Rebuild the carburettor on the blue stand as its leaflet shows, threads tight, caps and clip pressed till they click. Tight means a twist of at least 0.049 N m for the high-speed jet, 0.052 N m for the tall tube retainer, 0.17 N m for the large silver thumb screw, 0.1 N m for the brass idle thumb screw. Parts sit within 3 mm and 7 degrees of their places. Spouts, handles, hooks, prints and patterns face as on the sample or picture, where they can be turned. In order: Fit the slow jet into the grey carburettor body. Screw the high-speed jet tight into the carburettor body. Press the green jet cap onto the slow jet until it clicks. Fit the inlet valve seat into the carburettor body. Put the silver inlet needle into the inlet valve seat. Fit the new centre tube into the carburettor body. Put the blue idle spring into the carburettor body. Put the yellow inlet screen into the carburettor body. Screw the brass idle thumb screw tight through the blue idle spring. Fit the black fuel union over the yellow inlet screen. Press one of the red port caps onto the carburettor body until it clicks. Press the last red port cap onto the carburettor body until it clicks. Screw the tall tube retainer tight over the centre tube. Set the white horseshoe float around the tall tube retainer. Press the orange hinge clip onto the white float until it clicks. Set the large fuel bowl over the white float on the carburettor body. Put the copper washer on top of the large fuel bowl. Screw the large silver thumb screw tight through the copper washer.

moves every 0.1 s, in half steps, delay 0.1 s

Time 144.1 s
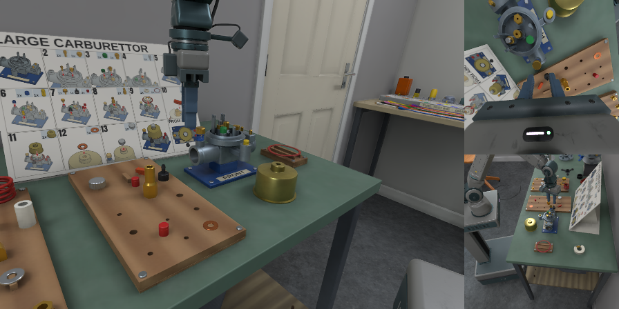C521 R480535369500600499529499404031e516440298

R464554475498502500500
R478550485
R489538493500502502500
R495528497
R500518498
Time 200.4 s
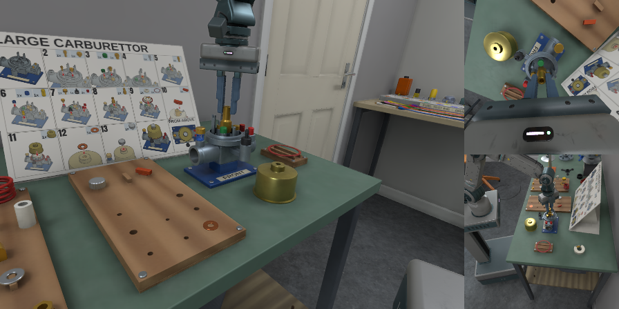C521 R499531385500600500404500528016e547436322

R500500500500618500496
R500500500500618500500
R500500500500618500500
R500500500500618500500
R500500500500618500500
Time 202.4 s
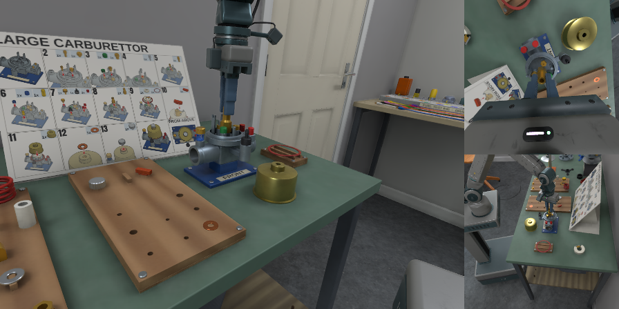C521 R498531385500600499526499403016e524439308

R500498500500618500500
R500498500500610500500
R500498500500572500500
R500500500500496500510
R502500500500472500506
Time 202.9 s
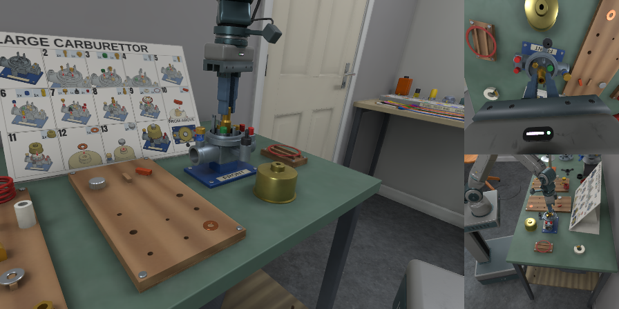C521 R498531385500600499447499415017e517442305

R502500500
hold
hold
R500500500500462500500
R500500500500424500500
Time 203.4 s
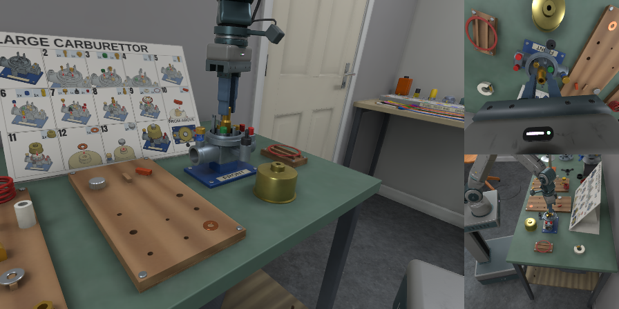C521 R499531385500600499459499409022e518441306

R500498500500404500500
R500500500500402500500
R500500500500402500500
R500500500500408500500
R500500500500440500500
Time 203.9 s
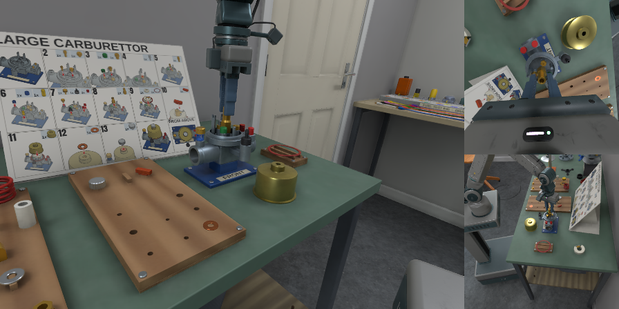C521 R498531385500600499541499409022e524439308

R500500500500482500490
R500500500500534500500
R500500500500568500500
R500500500500556500500
hold
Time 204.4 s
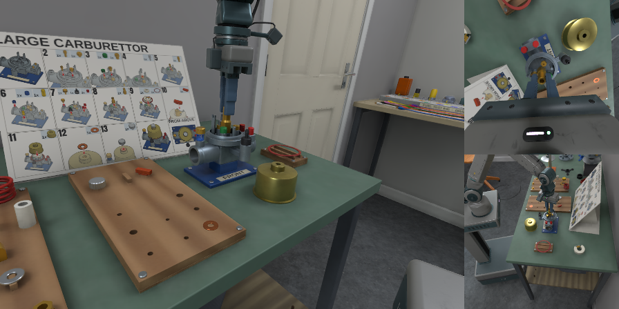C521 R498531385500600499531499405016e524439309

R500500500500506500495
R500500500500502500500
hold
hold
R500500500500530500500
R500500500500556500500
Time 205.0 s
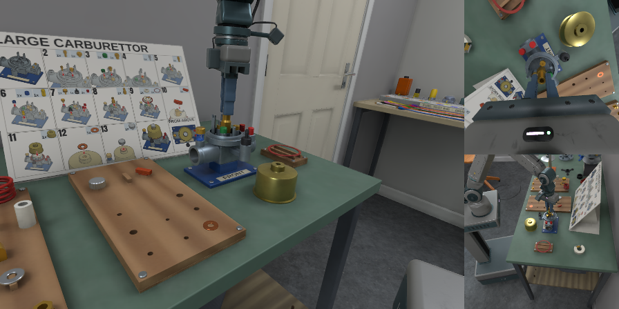C521 R498531385500600499525499403015e523439308

R500500500500548500500
hold
hold
hold
R500500500500502500510
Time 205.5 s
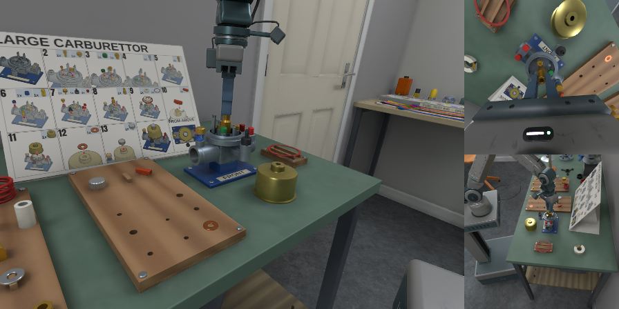C521 R498531385500600499500499400015e521440307

R500500500500502500507
hold
hold
R500494500
R502482500
R507468503500502500500
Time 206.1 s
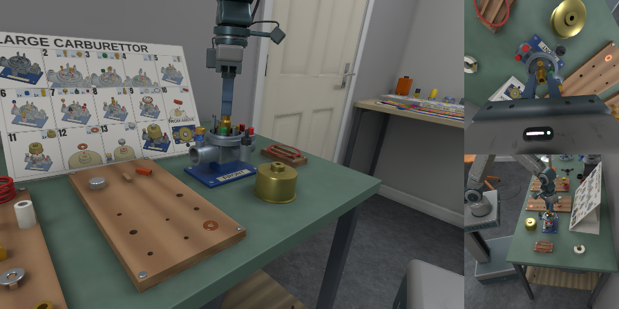C521 R498531385500600499499499400022e521440307

R514458510500506500500
R531466522500514500500
R551488535500524500500
R563510544500532500540
R563524546500538500540
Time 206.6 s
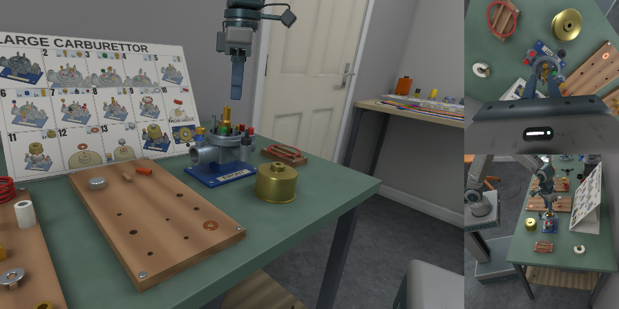C521 R506524390500600499486499401025e524439310

R560530542500538500540
R558534540500538500540
R556538541500538500500
R554540539500538500500
R554544539500538500500
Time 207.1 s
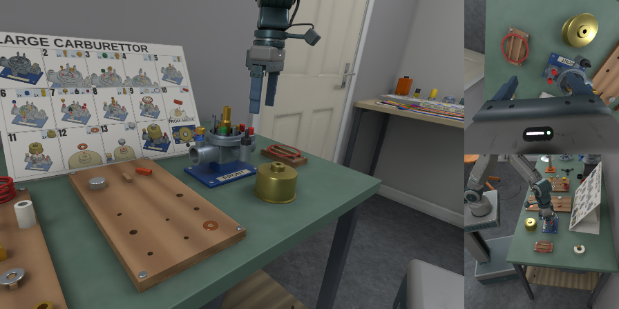C521 R520531400500600499457499410102e524444318

R556548539502536500500
R554552537502534500500
R547554534500530500500
R538552527500524500500
R529546520500516500500
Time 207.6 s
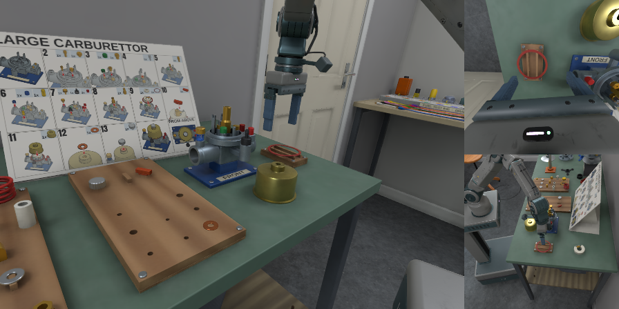C521 R534545411499600499430499429102e524454332

R518536512502510500500
R509526507502506500500
R503518504
R502510502500502500500
R502506500
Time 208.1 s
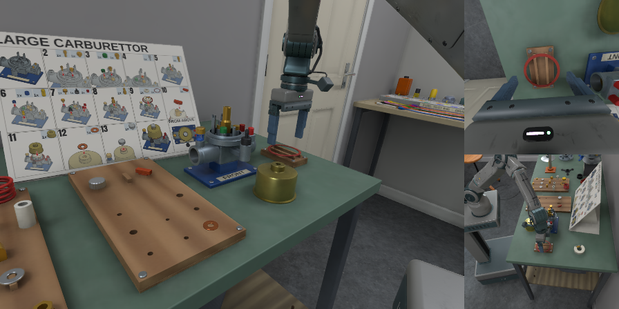C521 R537552413499600500425499434102e524457335

hold
hold
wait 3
R498504498
R498512498
R498520498
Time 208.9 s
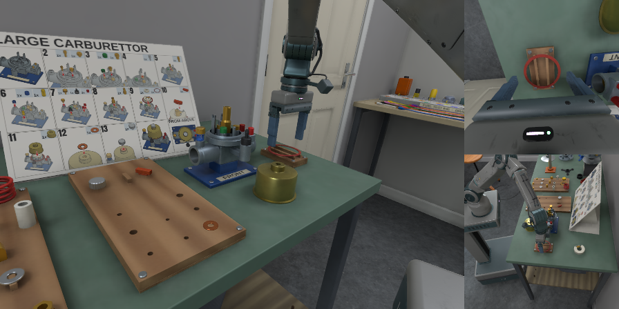C521 R537553413499600500424499435102e524457335

R500524500
R500522500
R500518500
R500510500
R500506500
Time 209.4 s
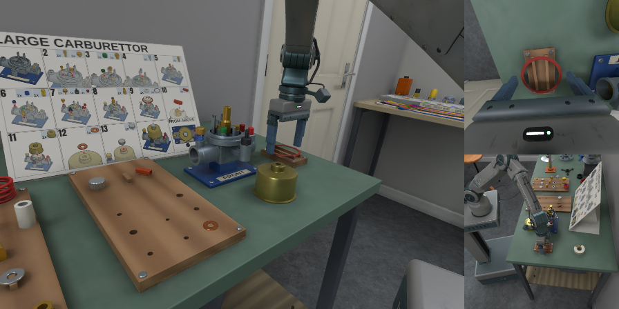C521 R537559413500600499424499435102e523460336

hold
R500500500498500500485
R500500500
R500502500
hold
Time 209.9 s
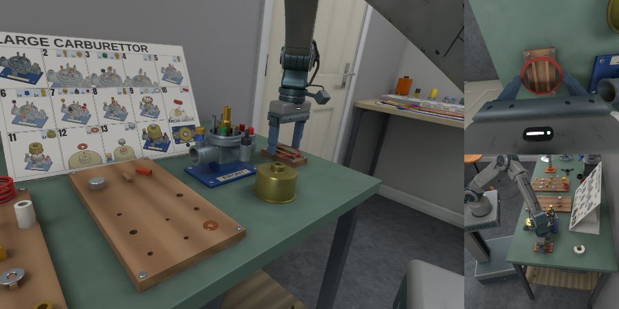C521 R537559413499600499424499435087e523460337

R500498498
R500496500
R500494500
R500486500
R500474500
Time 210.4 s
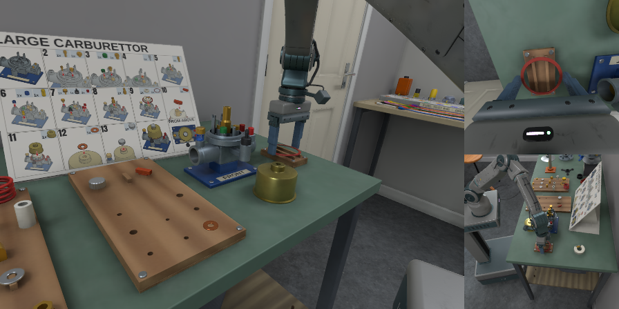C521 R537559413499600499424499435087e523460337

R498450498502498500500
R491432493500494500500
R473418480500486500500
R453418466500476500500
R437424456500468500500
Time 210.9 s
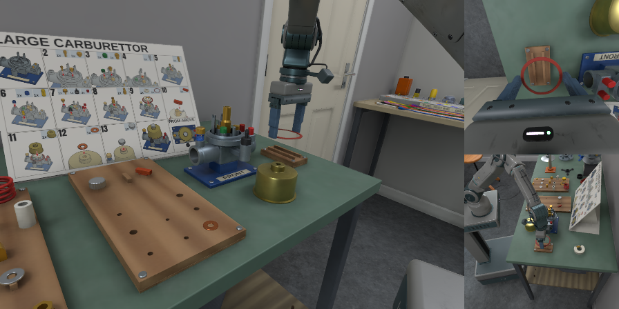C521 R534544410499600499429499430087e524451328

R433434453500464500500
R433444453498462500500
R433450453500462500500
R433454453500462500500
R430458451500462500500
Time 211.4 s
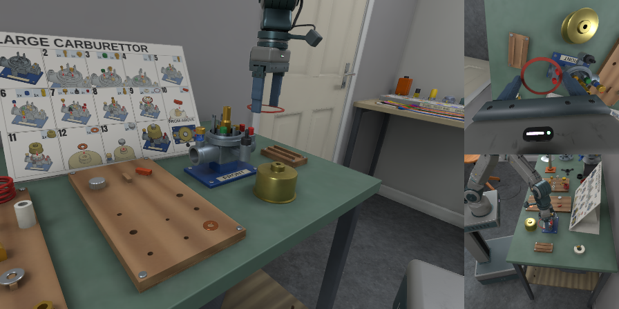C521 R518529400499600499452499412087e524443317

R428466450498464500500
R428478450498466500500e490488461
R440502458500474500500
R457524470500482500500
R478540485
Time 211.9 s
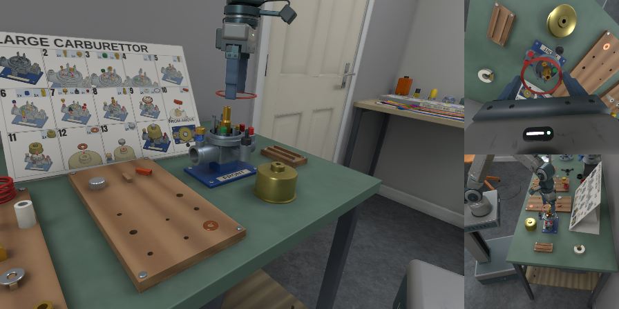C521 R501522387500600499481499402087e522439306

R491542495
R500536500
R502526500
R500516500
R500508500
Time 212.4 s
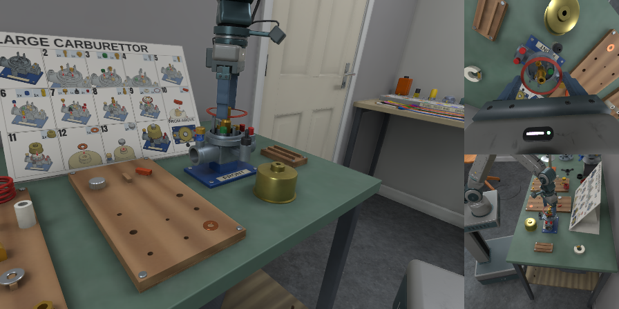C521 R498531385500600499484499401087e520440307

R500502500
hold
R500500500
hold
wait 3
R500506500
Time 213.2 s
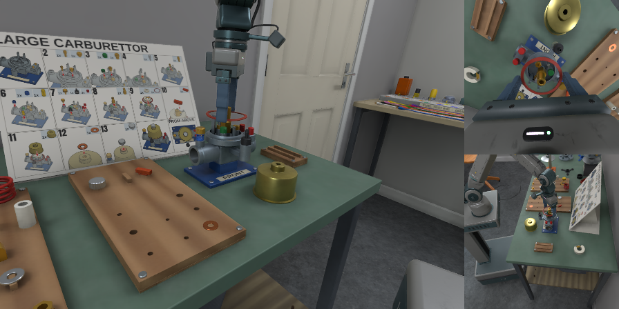C521 R498533385500600499484499401087e519441307

R502514500
R502520500
R500524500
R500526500
R500526500
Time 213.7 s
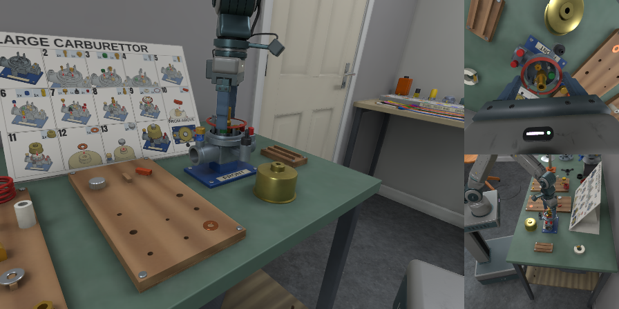C521 R498537385500600499484499401087e519442308

R500522500
R500520500
R500514500
hold
R500502502
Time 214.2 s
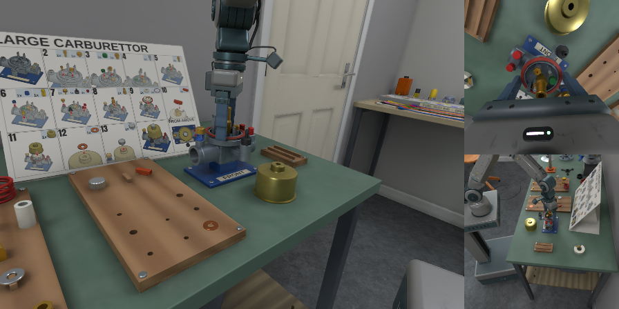C521 R498542385500600499484499401087e517443309

hold
R500500500
hold
hold
hold
R500500500500500500508
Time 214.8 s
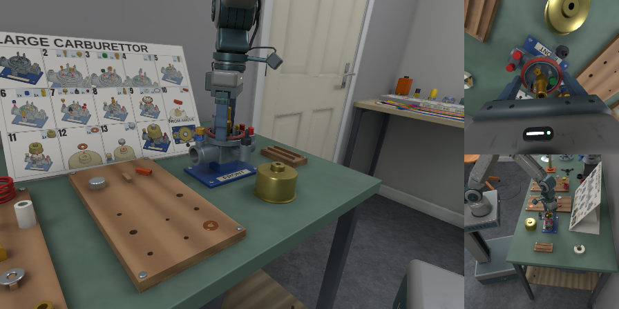C521 R498542385500600499484499401087e517444309

hold
hold
hold
R500494500
R500482500
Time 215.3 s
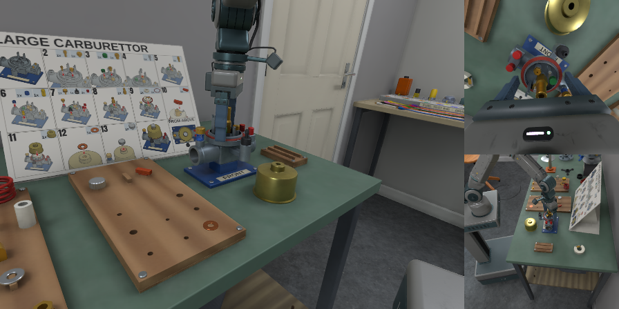C521 R498542385500600499484499401095e517444309

R500462500
R500438500
R500420502500498500500
R501414508500494498500
R504434530499484496500
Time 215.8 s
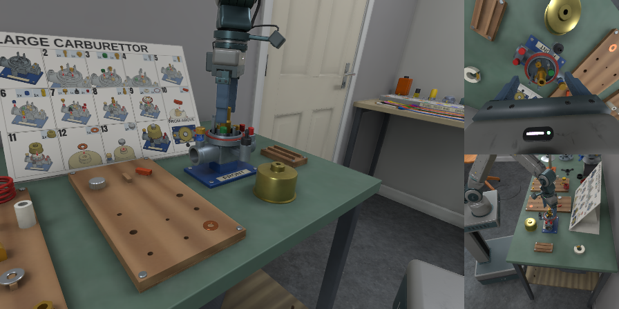C521 R498530385500600499485499401095e520440307

R504468560499468494500
R507502590501450492482
R509524610502434488500
R511536618504422485500
R509544618506416485500
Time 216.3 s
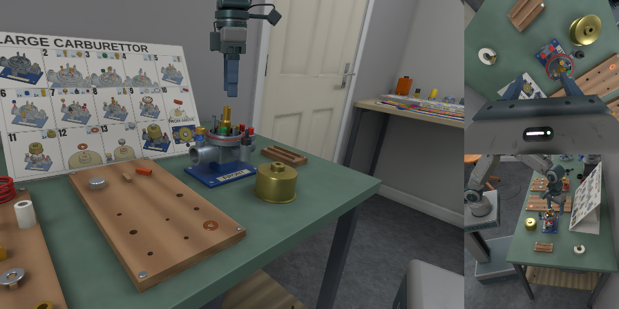C521 R500523402506600501518499402077e519447319

R508550616508414487500
R508554614510414488500
R508558610511418490500
R504560602511424492500
R503560591512436496500
